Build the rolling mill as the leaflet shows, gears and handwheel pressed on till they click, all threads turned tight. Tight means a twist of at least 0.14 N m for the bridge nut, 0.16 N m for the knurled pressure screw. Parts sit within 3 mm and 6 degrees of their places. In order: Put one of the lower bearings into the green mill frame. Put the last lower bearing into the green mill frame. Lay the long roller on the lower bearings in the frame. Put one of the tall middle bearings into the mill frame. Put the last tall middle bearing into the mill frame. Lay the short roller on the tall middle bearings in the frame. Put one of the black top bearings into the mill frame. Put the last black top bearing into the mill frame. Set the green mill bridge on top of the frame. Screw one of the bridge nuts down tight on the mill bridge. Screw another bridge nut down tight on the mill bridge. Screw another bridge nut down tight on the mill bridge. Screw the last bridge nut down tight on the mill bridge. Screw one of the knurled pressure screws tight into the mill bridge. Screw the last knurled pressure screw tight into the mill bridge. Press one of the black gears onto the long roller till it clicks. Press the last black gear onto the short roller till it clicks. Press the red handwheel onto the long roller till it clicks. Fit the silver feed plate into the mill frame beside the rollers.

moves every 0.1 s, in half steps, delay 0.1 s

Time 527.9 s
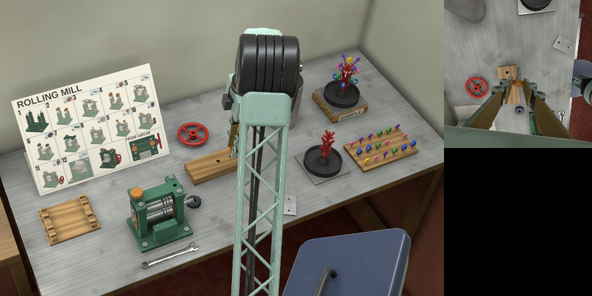C548 R526870587489599498525501403032e533712496

R430450432478464542500
R431452429476462542500
R431450429473462541500
R431450429469464539500
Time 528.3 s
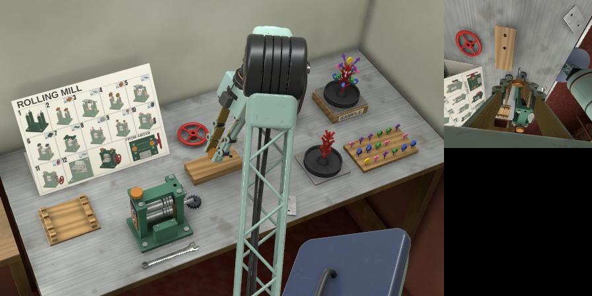C548 R511859572464591480551501414032e536711494

R432450431468464537500
R433454432465464534500
R437458434466464531500
R448474446468470525500
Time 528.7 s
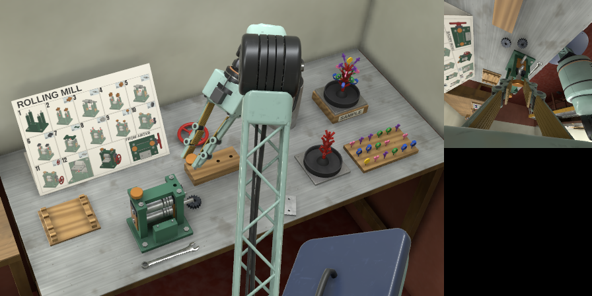C548 R496848557453574452572500430032e533717501

R462496460475480517500
R477518477484488512500
R490532490
R499526498
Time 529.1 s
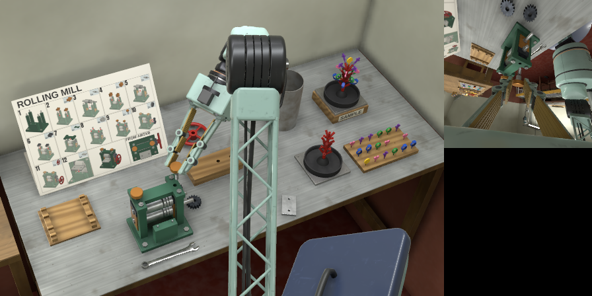C548 R487846548454559433583500444032e528724511

hold
hold
hold
hold
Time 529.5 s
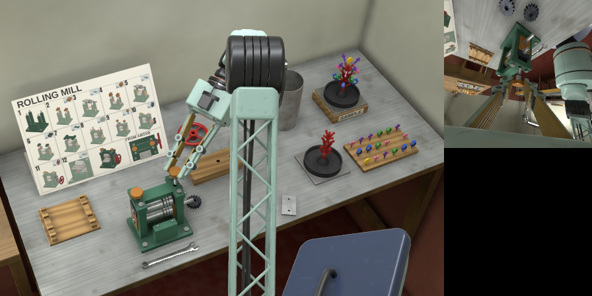C548 R487850548454558433583500444032e528726513

R500500500
R500502500498500501500
R500504500
R500508500
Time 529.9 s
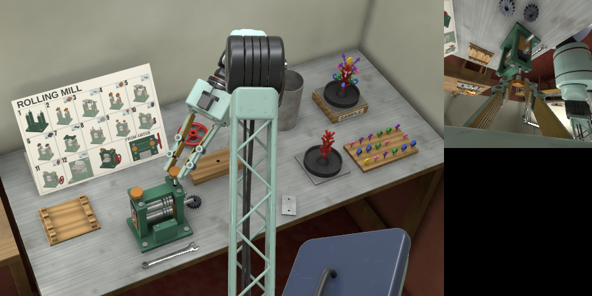C548 R487850547454558432583500444032e528727513

R502508499
R500506500
R500506500
hold
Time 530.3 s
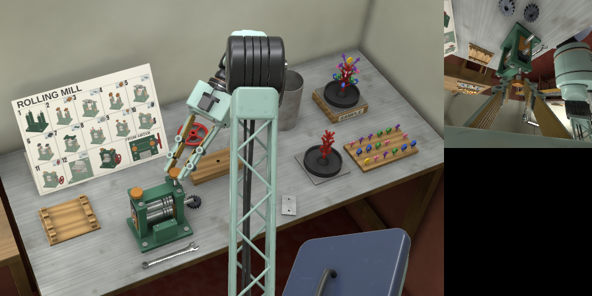C548 R487851547453557432582500443032e528727514

hold
R500498500502500499500
R500492500
hold
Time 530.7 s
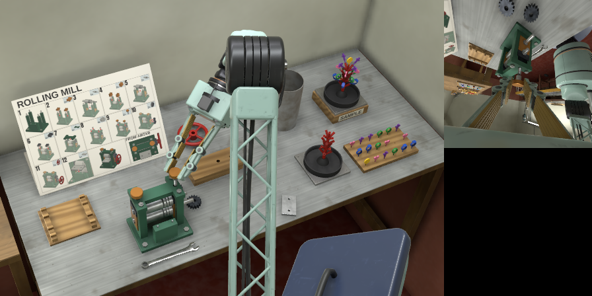C548 R487851548454557432583500444032e528727514

R500496500
hold
hold
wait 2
R499502498
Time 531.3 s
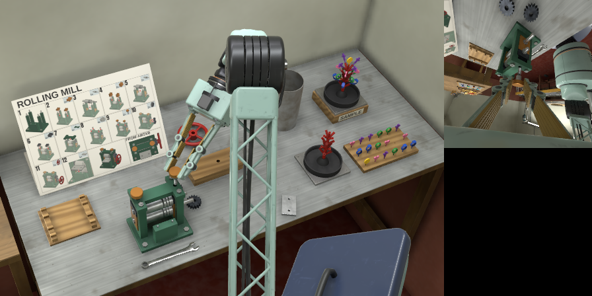C548 R487850547454557432583500444032e528726513

R499506498
R499508498
R500508500
hold
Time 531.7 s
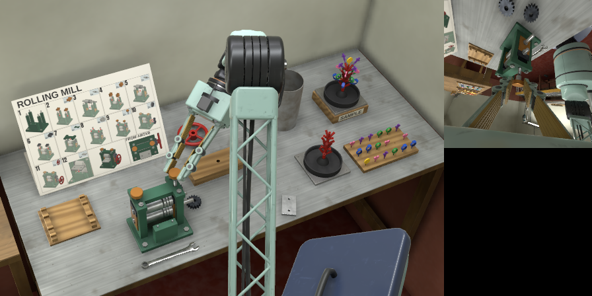C548 R486851547454557432583500444032e528727513

hold
R502500499
hold
hold
